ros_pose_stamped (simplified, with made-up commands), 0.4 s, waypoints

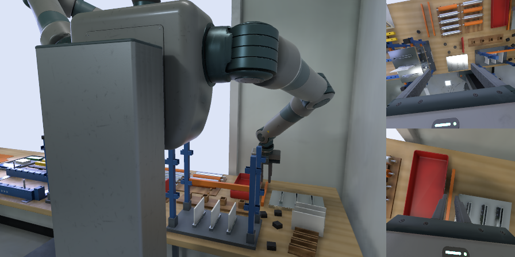R 772 -223 879, 34 1 -94, 1 -100 0, 25. L 497 343 1310, 0 0 -100, 0 -100 0, 128. Base. Camera -505 -328 1342, 92 35 -17, 36 -93 0
right_pose: {position: {x: 0.7717, y: -0.2227, z: 0.8786}, orientation: {x: -0.985, y: -0.005, z: -0.172, w: 0.002}}
right_gripper: {position: 0.0251}
left_pose: {position: {x: 0.4973, y: 0.3431, z: 1.3098}, orientation: {x: 1.000, y: 0.000, z: -0.001, w: 0.001}}
left_gripper: {position: 0.1280}
base: {forward: 0.0000, left: 0.0000, turn_left: 0.000}

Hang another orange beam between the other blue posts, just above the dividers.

right_pose: {position: {x: 0.7715, y: -0.2229, z: 0.8194}, orientation: {x: -0.985, y: -0.005, z: -0.174, w: -0.002}}
left_pose: {position: {x: 0.4973, y: 0.3432, z: 1.3100}, orientation: {x: 1.000, y: 0.000, z: -0.001, w: 0.000}}
